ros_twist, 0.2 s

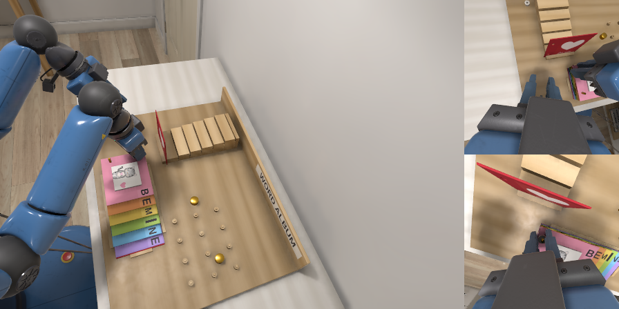R 433 161 64, 18 10 -98, 50 -87 0, 18. L 415 282 124, 54 -20 -82, -34 -94 0, 24. Base. Camera 444 -284 692, 30 49 -82, 93 -34 14

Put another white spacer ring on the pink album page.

right_twist: {linear: {x: 0.000, y: 0.000, z: 0.000}, angular: {x: 0.00, y: 0.00, z: 0.00}}
right_gripper: {position: 0.031}
left_twist: {linear: {x: 0.000, y: 0.000, z: 0.000}, angular: {x: 0.00, y: 0.00, z: 0.00}}
left_gripper: {position: 0.024}
cmd_vel: {linear: {x: 0.000, y: 0.000}, angular: {z: 0.00}}
